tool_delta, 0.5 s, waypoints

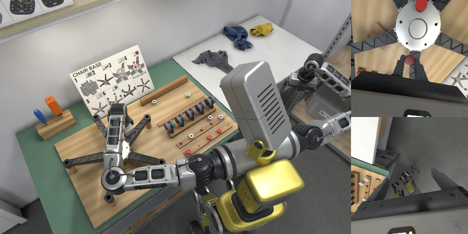R 577 867 748, 0 100 0, 96 0 -29, 110. L -240 967 574, 0 100 0, -69 0 72, 24. Base. Camera 1124, 0 81 58, 100 1 0

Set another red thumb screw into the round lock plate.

R500500500 L582545510499500436496
